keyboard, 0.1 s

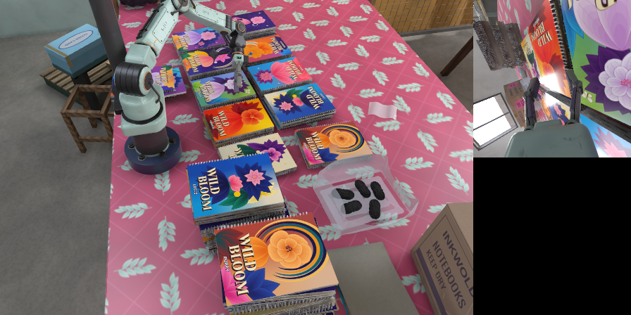R -8 766 972, 0 55 -83, -18 82 54, 46. Camera 847, -1 76 65, 100 2 0

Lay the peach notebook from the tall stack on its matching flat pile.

> d5 r15 s4 e1
